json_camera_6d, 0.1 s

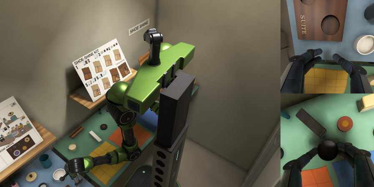R -135 125 1880, -23 55 80, 77 -41 50, 47, tips 0 -32 145, 12 32 147, -12 32 146. L -398 527 1371, -3 78 63, -77 -42 48, 27, tips 0 23 145, 12 -21 146, -12 -22 147. Base. Camera 2240, 0 -75 -66
{"right": {"position": [-0.135, 0.125, 1.880], "rotation": [-0.600, -0.731, 0.325, 0.766, -0.406, 0.499], "gripper": 0.047, "thumb": [0.000, -0.032, 0.145], "index": [0.012, 0.032, 0.147], "middle": [-0.012, 0.032, 0.146]}, "left": {"position": [-0.398, 0.527, 1.371], "rotation": [-0.640, 0.467, -0.611, -0.768, -0.418, 0.485], "gripper": 0.027, "thumb": [0.000, 0.023, 0.145], "index": [0.012, -0.021, 0.146], "middle": [-0.012, -0.022, 0.147]}, "base": [0.000, 0.000, 0.000]}

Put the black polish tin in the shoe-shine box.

{"right": {"position": [-0.099, 0.089, 1.915], "rotation": [-0.456, -0.787, 0.415, 0.874, -0.310, 0.374], "gripper": 0.032, "thumb": [0.000, -0.019, 0.142], "index": [0.012, 0.022, 0.145], "middle": [-0.012, 0.022, 0.144]}, "left": {"position": [-0.398, 0.527, 1.371], "rotation": [-0.640, 0.467, -0.611, -0.768, -0.418, 0.485], "gripper": 0.027, "thumb": [0.000, 0.022, 0.145], "index": [0.012, -0.021, 0.146], "middle": [-0.012, -0.021, 0.147]}, "base": [0.000, 0.000, 0.000]}
